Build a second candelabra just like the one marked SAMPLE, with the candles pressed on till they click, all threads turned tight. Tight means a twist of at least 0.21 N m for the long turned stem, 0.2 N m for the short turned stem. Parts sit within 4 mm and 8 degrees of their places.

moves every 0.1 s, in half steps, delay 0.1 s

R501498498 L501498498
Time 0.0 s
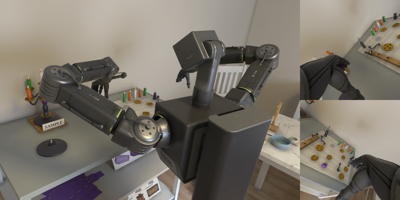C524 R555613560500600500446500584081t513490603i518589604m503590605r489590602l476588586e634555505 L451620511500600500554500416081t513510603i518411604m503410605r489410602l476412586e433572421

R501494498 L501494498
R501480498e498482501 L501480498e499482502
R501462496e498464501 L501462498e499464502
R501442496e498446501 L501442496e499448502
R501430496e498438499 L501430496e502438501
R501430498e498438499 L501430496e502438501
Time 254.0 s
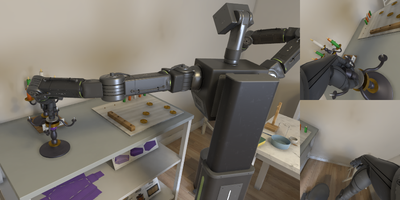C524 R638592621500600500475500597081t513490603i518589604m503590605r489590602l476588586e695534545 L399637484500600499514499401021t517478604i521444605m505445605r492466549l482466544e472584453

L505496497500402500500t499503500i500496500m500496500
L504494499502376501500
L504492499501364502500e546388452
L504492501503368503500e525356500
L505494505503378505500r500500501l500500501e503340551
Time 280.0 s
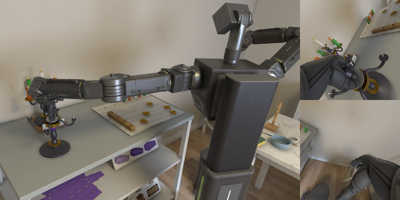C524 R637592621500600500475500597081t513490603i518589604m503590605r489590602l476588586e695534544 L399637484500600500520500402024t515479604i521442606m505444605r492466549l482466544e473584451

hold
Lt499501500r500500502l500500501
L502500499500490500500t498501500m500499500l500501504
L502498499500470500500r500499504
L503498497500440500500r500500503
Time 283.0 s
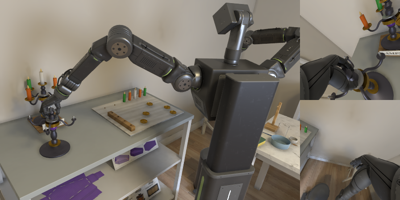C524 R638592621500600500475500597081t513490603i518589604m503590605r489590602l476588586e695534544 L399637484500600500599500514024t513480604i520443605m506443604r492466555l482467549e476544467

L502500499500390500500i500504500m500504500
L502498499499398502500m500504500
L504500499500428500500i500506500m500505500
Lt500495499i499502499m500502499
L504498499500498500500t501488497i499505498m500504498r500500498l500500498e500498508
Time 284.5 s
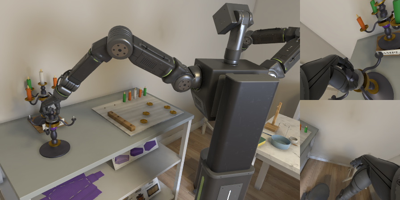C524 R638592621500600500475500597081t513490603i518589604m503590605r489590602l476588586e695534544 L399637484500600500600500505025t513480604i520443605m506442605r492466553l482467549e476545466

hold
hold
hold
L502498499500478500500t500501500i500499500m500499500
L502500499500452500500e492496531
L502500499500416500500
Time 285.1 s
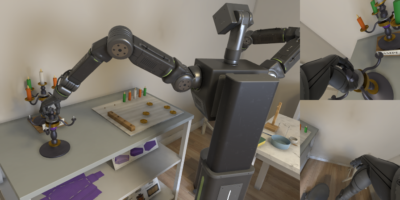C524 R638592621500600500475500597081t513490603i518589604m503590605r489590602l476588586e695534544 L399637484500600501600500509027t512480604i520442605m506441605r492466553l482467549e476545466

L502500499500390500500t500498500i499502500m500502500r500500502l501500501
L502498499500390500500t500495500i499504500m500504500
L504498499498406499500i500504500
L505498497498438499500t500501500i500504500m500504500l500500501
Lt501495499i500502500m500502500
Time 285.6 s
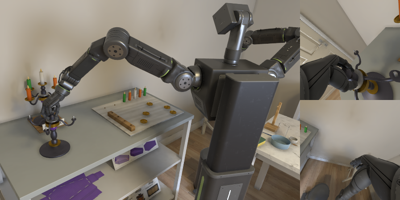C524 R638592621500600500475500597081t513490603i518589604m503590605r489590602l476588586e695534544 L399637484500600500575500567022t512478604i520444605m506443605r492466555l482467550e473547473

L505498497500486500500t502482495i499508498m499508497r500500498l500500499
Lt504471489i498513495m499513494l501500498
Lt504468486i497516494m499515493r500500497
L502496499500504500500t504469486i497517493m499516493l501500498
L502496499500520500500r500500498l500500498
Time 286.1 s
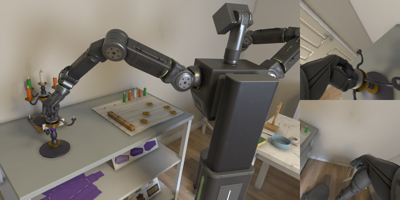C524 R638592621500600500475500597081t513490603i518589604m503590605r489590602l476588586e695534544 L399637484500600500568500574018t512476604i520446605m505444605r492466553l483467548e471549474

L503496497500538500500r500500498l500500498
L503496497500554500500t503472488i497515494m501514494r500500498l500500498
L503496497500558500500t501478492i497512496m501510496r500500498e514476485
L502496499500544500500r500500498l500500498
Lt499476491i498513496m500511496r499500498
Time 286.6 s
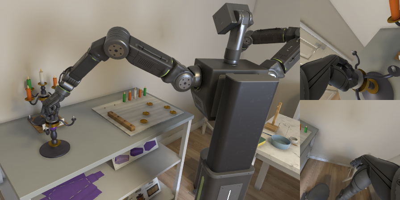C524 R638592621500600500475500597081t513490603i518589604m503590605r489590602l476588586e695534544 L399637484500600500585500553018t515476604i520446605m505446605r492466550l482467545e473547472

Lt499473489i498515495m500512495l500499499
L502496499502504501500t499472488r500499499l500499499
Lt500470486i498517493m500514493r500499499
Lt500469485m500515493r500499499l500499499
Lr500499499
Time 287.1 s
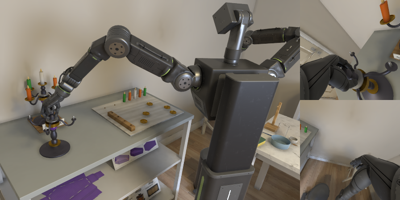C524 R638592621500600500475500597081t513490603i518589604m503590605r489590602l476588586e695534544 L399637484500600500589500546018t514476604i520446605m506445605r492465548l482466544e474545472

Li497516494
L502496499
hold
hold
L502494499
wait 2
L502500499500522500500t501467485m498515493r499499500l500499500
L501504498500540500500t501466484i497517494
L501506496500540500500m498516493
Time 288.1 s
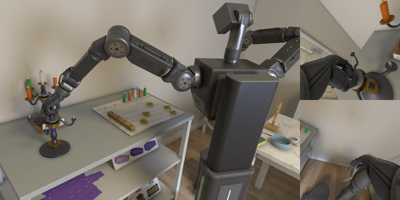C524 R638592621500600500475500597081t513490603i518589604m503590605r489590602l476588586e695534544 L399637484500600500589500545018t513476604i521447605m506445605r492465547l482465543e474545471

hold
L501504496i496515494
L501504496500504500500
hold
L501504496
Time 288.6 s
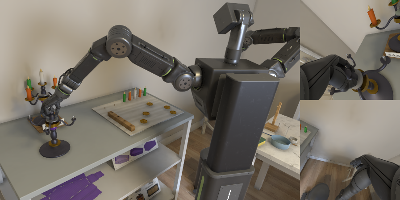C524 R638592621500600500475500597081t513490603i518589604m503590605r489590602l476588586e695534544 L399637484500600500596500529017t512476604i521447605m503446605r491464547l481465543e475545469

hold
L501504496500504500500
L501504496500520500500
L501506496500538500500
L499506496500538500500
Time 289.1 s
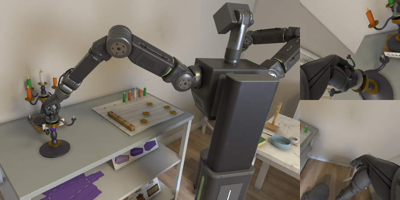C524 R638592621500600500475500597081t513490603i518589604m503590605r489590602l476588586e695534544 L399637485499600500597501523017t513476604i520447605m503446605r491464547l481465543e475545469

Lt500467483i497517493m501516492
hold
hold
hold
hold
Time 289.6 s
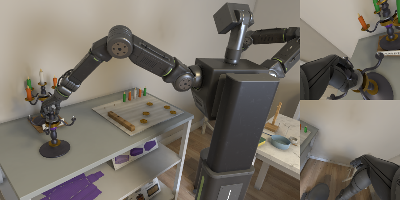C524 R638592621500600500475500597081t513490603i518589604m503590605r489590602l476588586e695534544 L399637485499600500600501510017t512476604i519447605m504446604r491464547l481465543e475545467

L500504494501522498500
L499504496501540498500
L499504496500540500500
hold
hold
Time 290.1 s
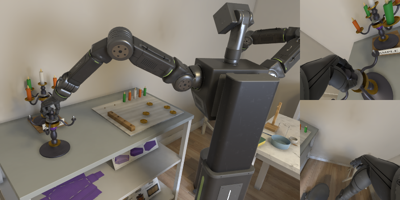C524 R638592621500600500475500597081t513490603i518589604m503590605r489590602l476588586e695534544 L399637485500600501600500493017t512476604i519447605m504446604r491464547l481465543e476546464

Lt499466484m501515493
hold
hold
L500504494499518498500
L502506494499532498500
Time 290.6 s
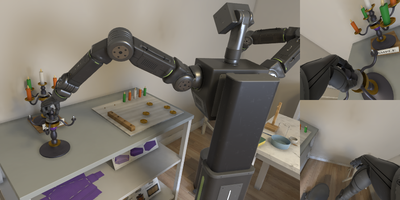C524 R638592621500600500475500597081t513490603i518589604m503590605r489590602l476588586e695534544 L399637485499600501600501490017t512476604i519448605m506446604r491464547l481465543e476546463

L502506494501532498500i498516494m499514494
L502506494500522500500
L502506494
hold
hold
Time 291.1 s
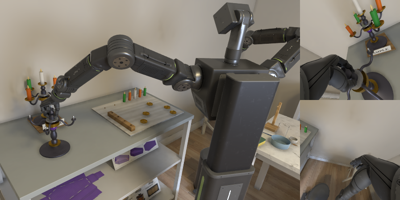C524 R638592621500600500475500597081t513490603i518589604m503590605r489590602l476588586e695534544 L399637484499600500597501476017t512476604i520447605m506445605r491464547l481465543e478551455

hold
L500506494501518498500
L502506494501532498500
L502506494501532498500
hold
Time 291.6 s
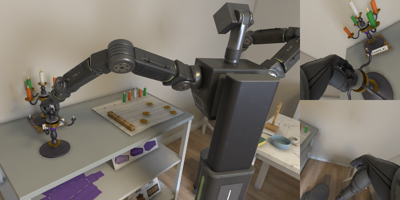C524 R638592621500600500475500597081t513490603i518589604m503590605r489590602l476588586e695534544 L399637484500600500594501467017t512476604i520447605m506445605r491464547l481465543e479554451

Lt500467484i497517493m499516493
hold
hold
hold
L501506496498522499500
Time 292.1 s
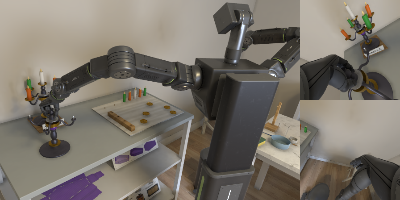C524 R638592621500600500475500597081t513490603i518589604m503590605r489590602l476588586e695534544 L399637484500600501592501461017t512476604i520447605m505445605r491464547l481465543e480558447

L501506496498538499500
L501506496501538498500
L501506496
L501506496501512498500
hold
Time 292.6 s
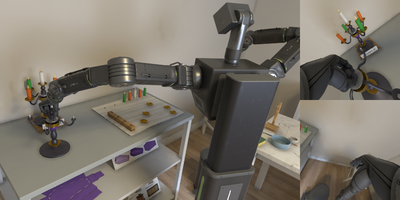C524 R638592621500600500475500597081t513490603i518589604m503590605r489590602l476588586e695534544 L399637484500600501584500446017t512475604i520447605m505445605r491464547l481465543e481565443

hold
hold
L501506498500520500500
L502506499500538500500
L502506499500538500500
hold
